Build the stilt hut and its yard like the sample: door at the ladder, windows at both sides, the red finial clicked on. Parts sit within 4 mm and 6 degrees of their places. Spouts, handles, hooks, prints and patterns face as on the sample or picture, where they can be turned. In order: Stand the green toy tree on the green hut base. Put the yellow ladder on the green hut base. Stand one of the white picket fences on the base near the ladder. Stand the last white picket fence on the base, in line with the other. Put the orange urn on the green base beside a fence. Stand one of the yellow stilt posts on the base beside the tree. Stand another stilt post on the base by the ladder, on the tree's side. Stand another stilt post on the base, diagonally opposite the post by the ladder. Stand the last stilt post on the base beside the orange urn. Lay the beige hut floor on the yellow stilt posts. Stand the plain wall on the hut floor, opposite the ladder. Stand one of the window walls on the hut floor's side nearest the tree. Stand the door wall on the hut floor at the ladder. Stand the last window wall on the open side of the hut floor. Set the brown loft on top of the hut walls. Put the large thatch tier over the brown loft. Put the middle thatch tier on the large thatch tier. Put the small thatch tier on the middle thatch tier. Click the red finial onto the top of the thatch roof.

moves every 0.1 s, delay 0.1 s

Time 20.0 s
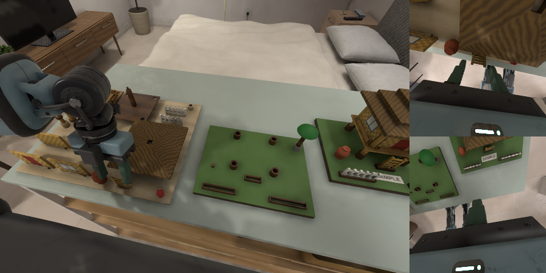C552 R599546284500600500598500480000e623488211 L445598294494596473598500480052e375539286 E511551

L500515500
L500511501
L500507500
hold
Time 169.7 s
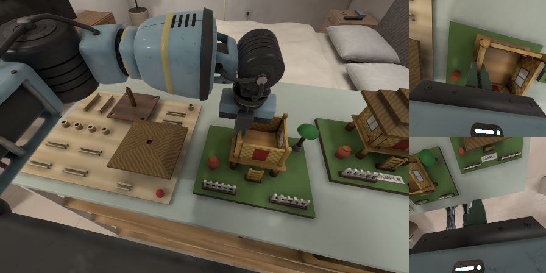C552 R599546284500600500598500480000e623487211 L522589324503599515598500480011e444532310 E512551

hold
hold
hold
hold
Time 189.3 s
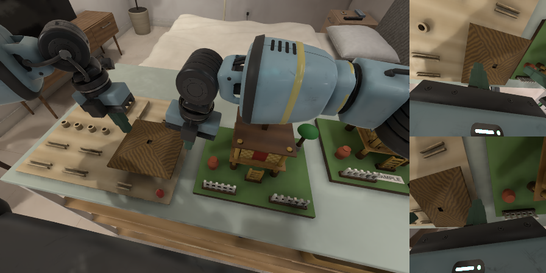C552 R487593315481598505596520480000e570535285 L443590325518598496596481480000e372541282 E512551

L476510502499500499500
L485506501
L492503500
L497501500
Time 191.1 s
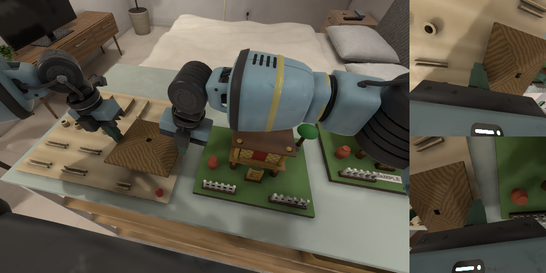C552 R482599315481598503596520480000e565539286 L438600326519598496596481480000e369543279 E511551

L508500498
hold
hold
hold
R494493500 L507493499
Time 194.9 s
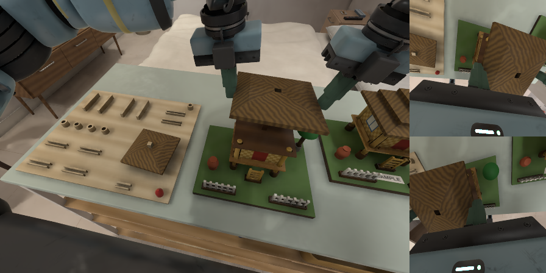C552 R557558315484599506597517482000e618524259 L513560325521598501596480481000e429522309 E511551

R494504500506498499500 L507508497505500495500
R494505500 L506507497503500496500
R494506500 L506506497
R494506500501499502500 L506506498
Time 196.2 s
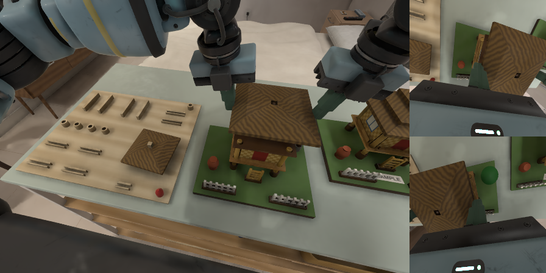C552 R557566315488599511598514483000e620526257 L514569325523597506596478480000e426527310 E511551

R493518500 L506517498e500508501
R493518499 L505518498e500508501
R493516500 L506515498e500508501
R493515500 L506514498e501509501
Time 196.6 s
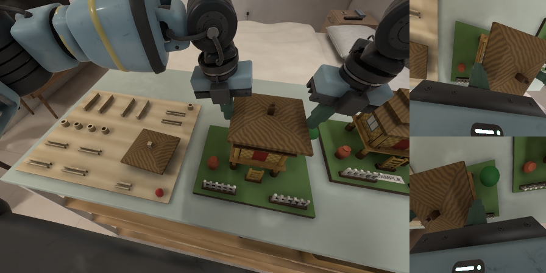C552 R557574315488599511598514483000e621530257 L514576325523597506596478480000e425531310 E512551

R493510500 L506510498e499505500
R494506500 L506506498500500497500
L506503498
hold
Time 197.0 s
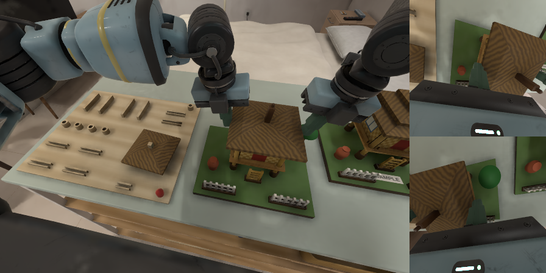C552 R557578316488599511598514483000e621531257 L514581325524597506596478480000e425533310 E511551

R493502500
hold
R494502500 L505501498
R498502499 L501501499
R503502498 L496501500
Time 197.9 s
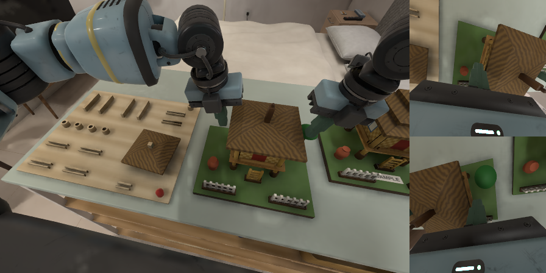C552 R560578315485598512597516484000e623532255 L510581326525596506595476480000e421533310 E511551

hold
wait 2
R500492500 L499493500
R500484500 L499484500
R498477501 L500477500
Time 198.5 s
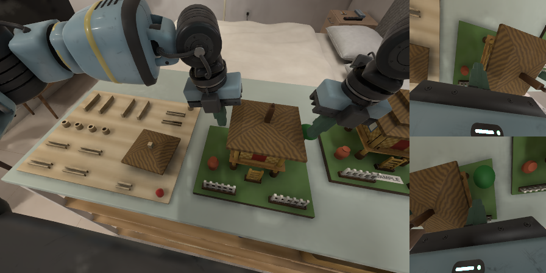C552 R561577314485598512597516484000e624532254 L510580325526596506595476480000e421533310 E512551

R495473500 L498475500
R488472501 L489480500
R480474501499500501500 L477489501499500501500
R467476501499500501500 L466503500
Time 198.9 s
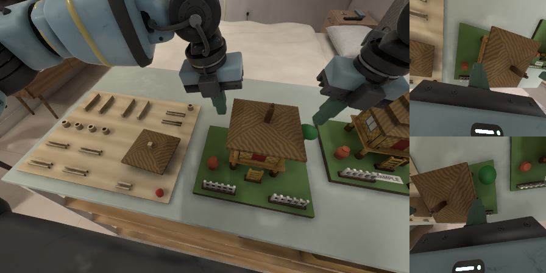C552 R557565315485598512597517484000e620526257 L507570325525597506595476480000e417528309 E511551

R458478501499501501500 L459515500498501501500
R453482502e471484522 L455521500498501501500
R452486502499500501500e468485522 L455522500498500502500e462510486
R452497501498500501500e468492522 L455522500498500502500e463508484
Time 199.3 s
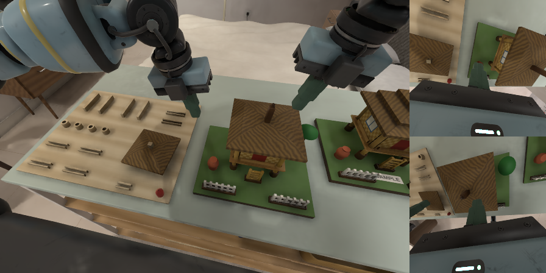C552 R541556315484598510597518483000e611520264 L491574325524597504595477480000e404532305 E512551

R453508501e468499521 L456521501498501501500
R454518501499501501500e468503520 L455523500498501501500
R455522501499501501500 L455522500498500502500
R457526501499500501500 L455521500498500502500
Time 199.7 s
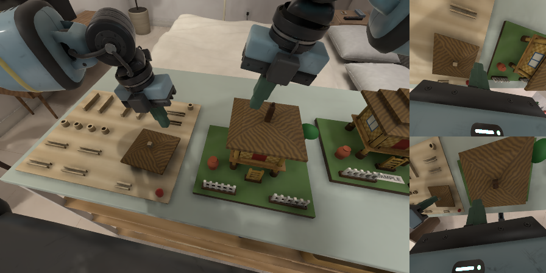C552 R520558315483598508597518482000e596518274 L471584325523597501595478480000e388536297 E511551

R459528501499500501500 L456522500
R461531501499500501500 L458520500498500501500
R463534501499500501500e470515512 L461518500498500501500
R465537500499500501500e471515510 L469515500499501501500
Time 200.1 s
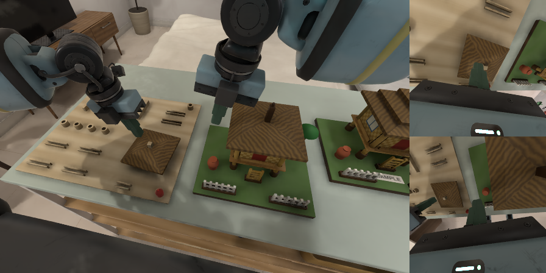C552 R502571315482598506596519482000e583524281 L452593325521598498596479481000e375541286 E511551

R468537500 L478511500499500501500
R471537500500500501500 L487506500
R475535501 L493503500500500501500
R481528501500500501500
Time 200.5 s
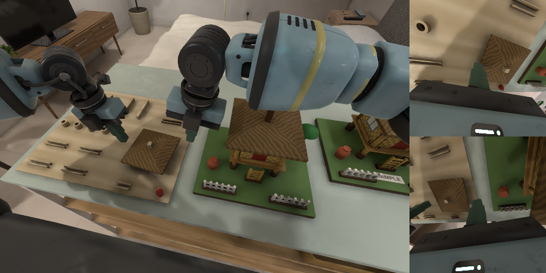C552 R487587315481598504596519481000e570532285 L442598325520598496596480481000e370542280 E512551

R486520500
R492513500
R496507500
R499502500
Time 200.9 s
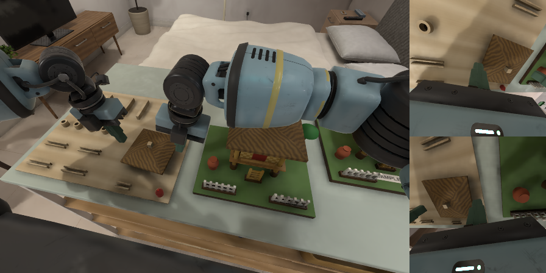C552 R481596315480598504596520481000e564538286 L441598325519598497596481480000e370542280 E511551

hold
R500500500 L500501500
hold
hold
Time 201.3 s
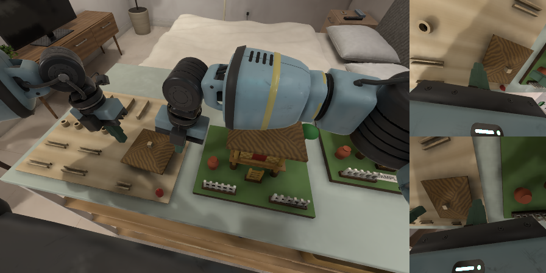C552 R480597315480598504596520481000e564538286 L441599325519598497596481480000e370542280 E511551

hold
R499505497499503500500 L501505502500503500500
R497509495499506500500 L502510503500505500500
R496511494499507500500e497501500 L503513503500506500500
R495511494499507500500 L503513503500506500500
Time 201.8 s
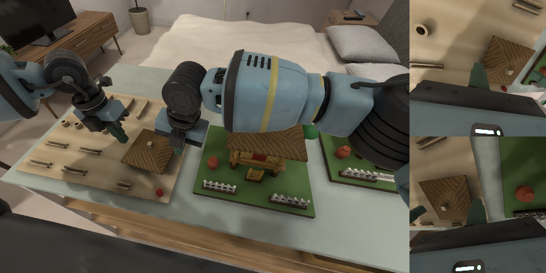C552 R480599314480598504595520476000e563539286 L441601326519598496595481477000e370543281 E512551

R495509497500504500500 L504510502500504500500
R495506500 L505507500
R495502502500501500500 L506503499
R495501502 L506501498
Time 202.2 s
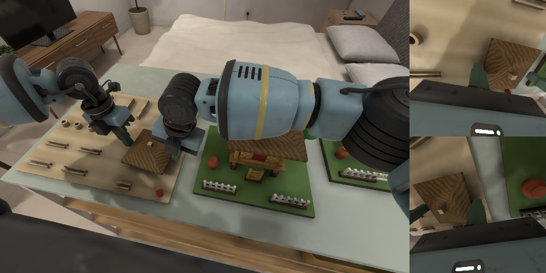C552 R477603313480598504593520470000e561541286 L443606326519598495594480471000e373545283 E512551

R495500502 L506500498
R494500502 L507500498500501499500
hold
R494500501
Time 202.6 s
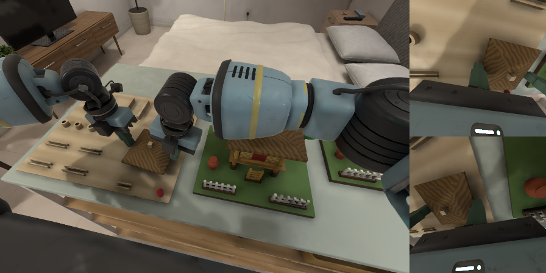C552 R476603314482598504593519469000e559541286 L444606326518598495594482471000e373545284 E512551

hold
hold
R495493501 L506494497
R494486501 L506487497
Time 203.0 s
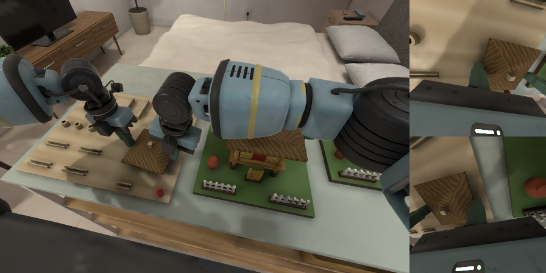C552 R476603313482598504593518469000e559541286 L444606326517598495594482471000e373545284 E511551

R494479501 L506479498e499490500
R494475501 L507475498
R496473501 L508473497
R499472501e505485499 L511474497
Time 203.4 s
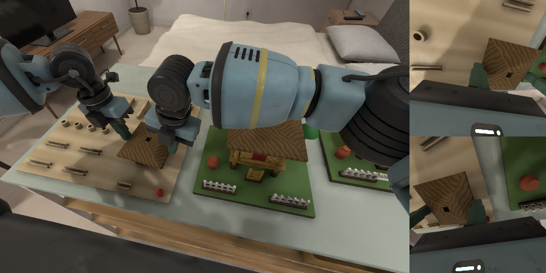C552 R477594313483598504593517469000e559537286 L444596326517598495594482471000e373541284 E511551

R504473501501499503500e509485499 L516474497499500498500
R510473501e515485498 L522473497
R519473501500499503500 L531473497499500498500
R526473501 L537473497500499497500
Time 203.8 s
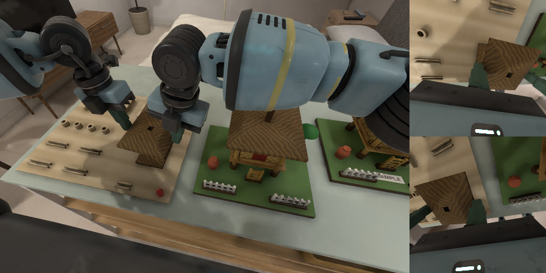C552 R484582314483598504594518470000e566529285 L451584326517598495594483472000e378537288 E512551

R529474501500498503500 L540474497
R529474501 L541473497
R529473501500498502500 L541473497499499497500
R530474501 L541474497e529485518
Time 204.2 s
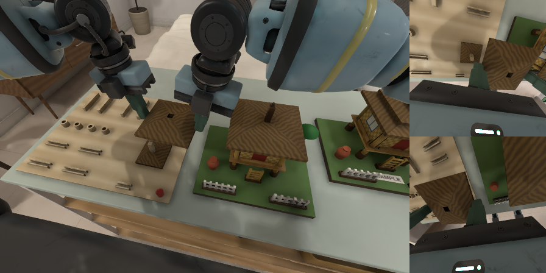C552 R499571314482598503594518472000e579524282 L466573326517598496595482474000e388532296 E512551

R530475501501498503500e528490489 L542475496500499498500e531482516
R531476501 L543475496500499498500
R532476501500498503500 L543476496
R532478501 L543478496499499497500
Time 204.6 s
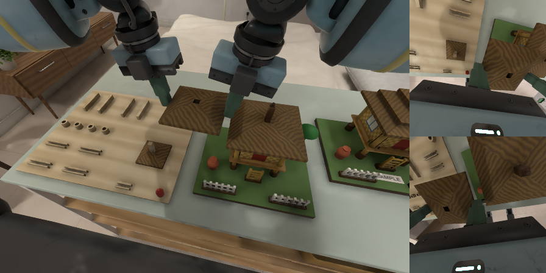C552 R513562314482598504595518474000e589521278 L480564325517599496595483476000e398526302 E511551

R532479501500498502500 L544478497
R533481501 L545480496500499497500
R535489501501498502500e527499483 L546488496
R537497501 L548496496500499497500e537493506
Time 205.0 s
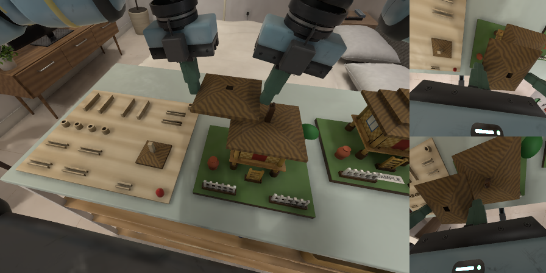C552 R532553314482598503595518476000e603519270 L498556325517598496596483478000e417520307 E512551

R536503501500498502500 L547502497500499497500e538495505
R532505500 L544504497500499497500
R525506500500498502500 L536505497
R517504501 L528503497500500497500
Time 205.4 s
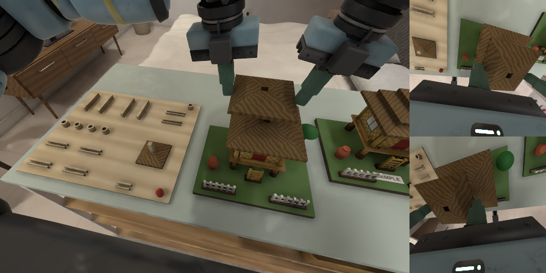C552 R546555315482598503596518477000e611521265 L513557325517598496596483480000e429519308 E512551

R509503501 L520502497
R503502501 L514501497500500497500
hold
L507499498
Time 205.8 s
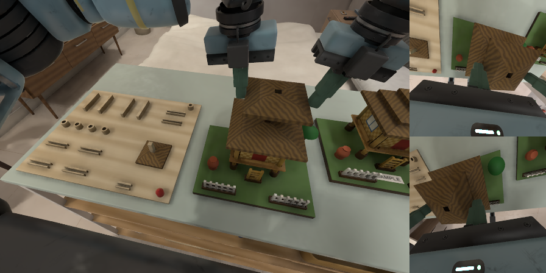C552 R552556315482598502596518478000e615523262 L518559324517598497596482480000e436519309 E512551

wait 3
R494502500501498503500 L505501497
R493504500 L505503496501500498500
R494505500 L505505496
R494506500501499502500 L505505497
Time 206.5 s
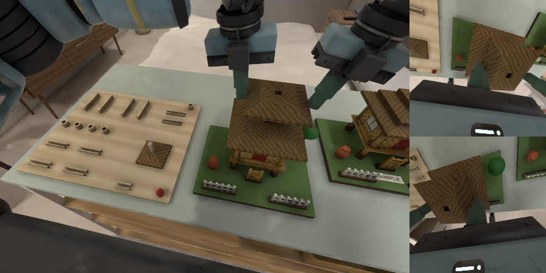C552 R552557315482598503596518479000e616524261 L518560324517599498597483481000e436520309 E512551

R494506500 L505505498500500497500
R494506501 L505504498
R494506501 L505504497
R494505500 L506504497
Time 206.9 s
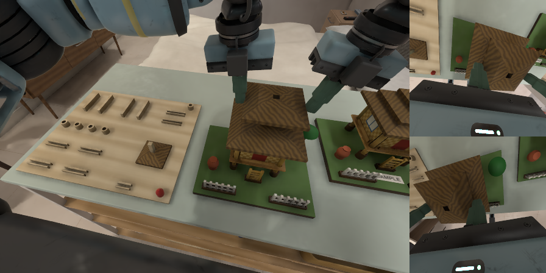C552 R552560315482598503596518480000e616525261 L518562324517598498597483481000e435521309 E511551

R494503500
L506500497
hold
hold
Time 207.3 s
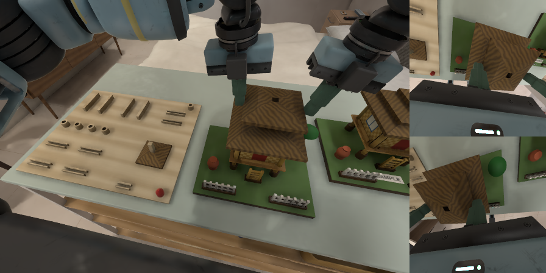C552 R552561315482598503596518479000e616526261 L518563324517598498597483481000e435522309 E511551

R494505501 L505504498
R494511501 L505510498
R494515500 L506514497
R494516500 L506515497
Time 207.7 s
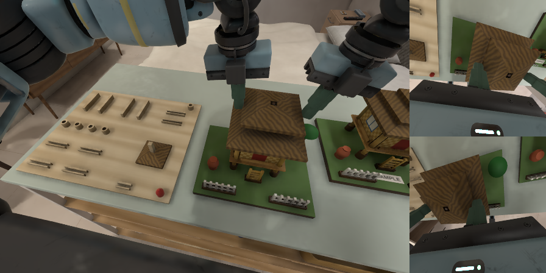C552 R552564315482598503596518479000e616527261 L518567324517598498597483481000e435523310 E511551

R494514500 L506514497
R494512500 L505511497
R494509500 L506508498
R494506501 L506505498
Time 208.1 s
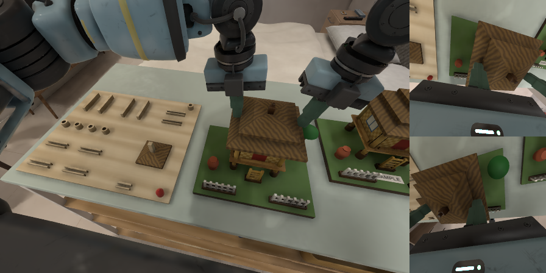C552 R552571315482598503596518479000e617531261 L518573324517598498597483481000e434527310 E511551

R494503501 L506502498
hold
hold
R499501500 L501500499
R504501498e506500494 L496500499
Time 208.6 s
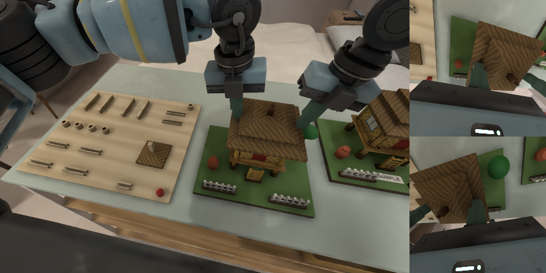C552 R552571315482598503596519479000e618531261 L518573324518598498597482481000e433527310 E512551

R508501497e508499492 L492500501e489499499
R510500498 L490499502
R507498499 L494498502
hold
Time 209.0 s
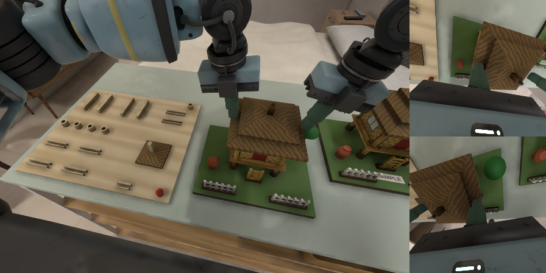C552 R554571314480598503596520480000e620531258 L515573324519598498596481481000e430526310 E511551

R500500500 L500501500
hold
hold
hold
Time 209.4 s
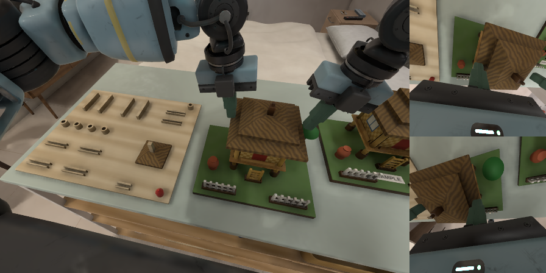C552 R555571314480598503596520480000e620531258 L515573324520598498596480481000e430527310 E511551

R500492500 L500492500
R501482500 L499484500
R503475498 L497477500
R508473494500500499500 L493476499500500501540
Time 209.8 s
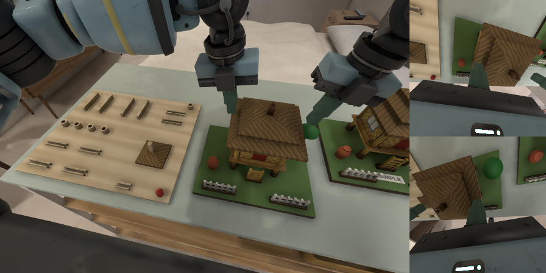C552 R556564313480598503596520480000e620528258 L514567324520598498596480480000e429524309 E511551

R519475486500500498500 L481485498501500502540
R529480479499500496500 L469498498501500504540
R537483473499500495500e519491472 L460511498500500505540
R541485470499500495500e521493467 L456521497500500505540
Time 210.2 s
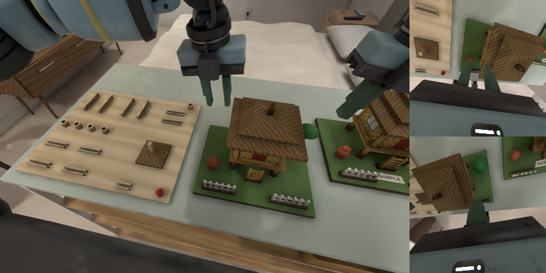C552 R568555305485599503597515480000e626524249 L502565324515599499597485480042e420523308 E511551

R543486469498500495500e520497466 L456527497500500505540
R543486469498500494500e517497467 L457529497500500505540
R542486470499500494500 L458528497501500504529
R539486472499499495500 L458528497501500504500
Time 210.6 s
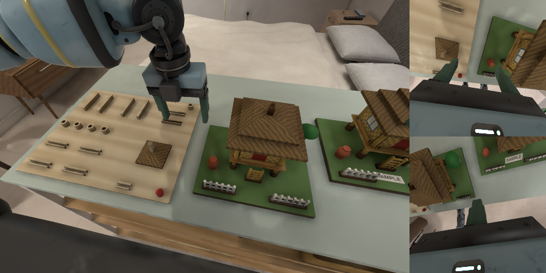C552 R586549292494600502598507480000e634523234 L483577322508600500598492480100e404528305 E511551

R532489477498500496500e509498474 L457530497500500505500e467511486
R524492483499500497500e506495479 L459529497500500505500e472509487
R515495490499500498500e503496487 L464531498501500504500
R508498494499500498500 L472532498501500503500
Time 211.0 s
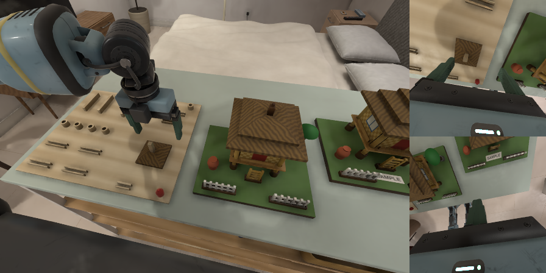C552 R597545284498600501598502480000e637523226 L467589321502600500598498480100e394532300 E512551

L484528499500500502500
R501500500 L493523500
L498515500
L500508500
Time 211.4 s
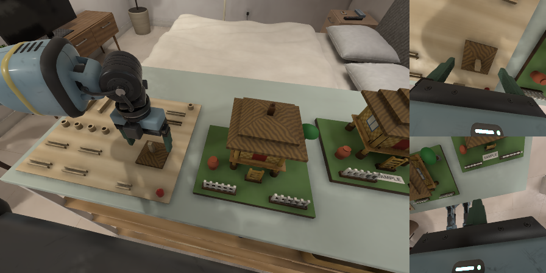C552 R598545283499600500598501480000e637522224 L461600321500600501598500480100e388538297 E512551

hold
L500501500
hold
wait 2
L501505501
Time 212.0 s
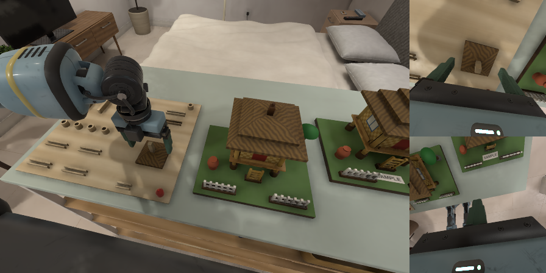C552 R598545283499600500598501480000e637522224 L461602321500600501598500480100e388539297 E511551

L501511501
L501515500501501500500
L500517500
L500515500
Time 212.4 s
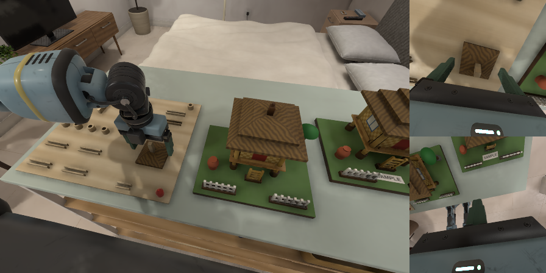C552 R598545283499600500598501480000e637522224 L461606321500600501598500480100e389541297 E511551

L500511501
L500506500
L500502500
hold
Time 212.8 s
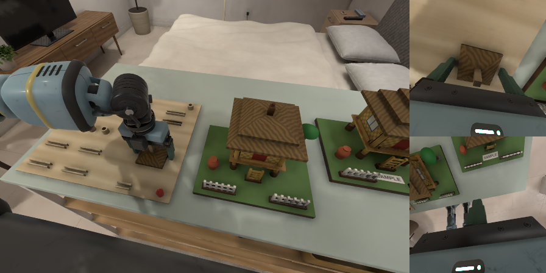C552 R598545283499600500598501480000e637522224 L461611321500600502598501479100e389543297 E511551

L500500500500500500460
L500500500500500500460
L500500500500500500460
L500500500500500500460
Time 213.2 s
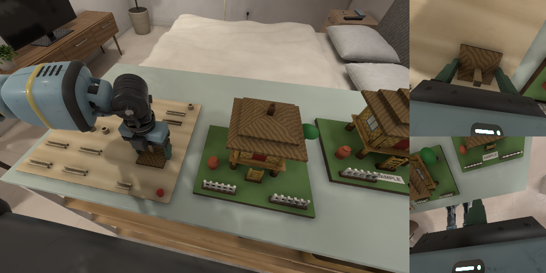C552 R598545283499600500598501480000e637522224 L461611321500600502598500479081e389543297 E512551

L500500500500500500490
L500500500500500500490
L500500500500500500490
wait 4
L500492500
L500484500e500490500
L500477500e500486500
L500475500
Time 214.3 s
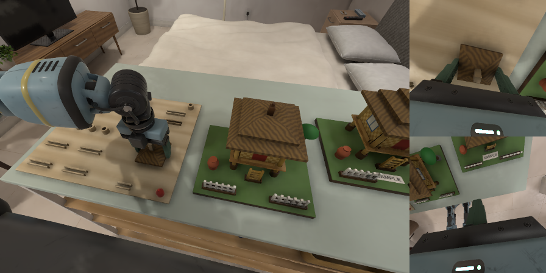C552 R598545283499600500598501480000e637522224 L461606321500600502598500479081e389540297 E512551

L500474499
L500474499
L503475500
L507475500
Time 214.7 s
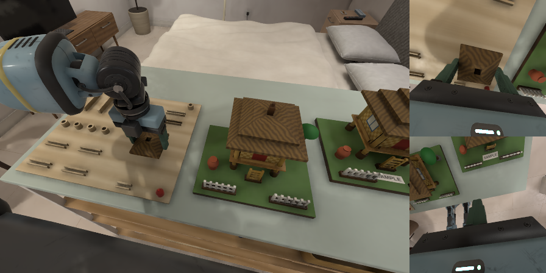C552 R598545283499600500598501480000e637522224 L461596321500600502598500479081e388536297 E512551

L515475500
L524475499
L535475500e533484516
L542475500499499500500e539482517
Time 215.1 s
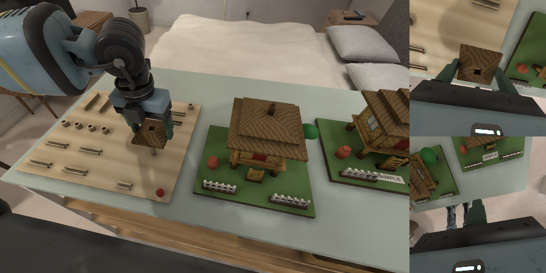C552 R598545283499600500598501480000e637522224 L469583320500600502598500479081e398529302 E511551

L546474499
L546474499
L545475499
L545474500
